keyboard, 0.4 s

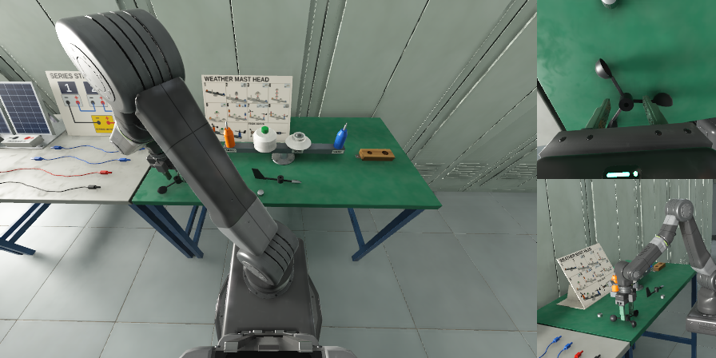R -372 552 473, 0 100 0, 99 0 -13, 58. Base. Head 0 50. Camera 588, 0 77 64, 100 0 0

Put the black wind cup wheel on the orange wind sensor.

> f1 x57
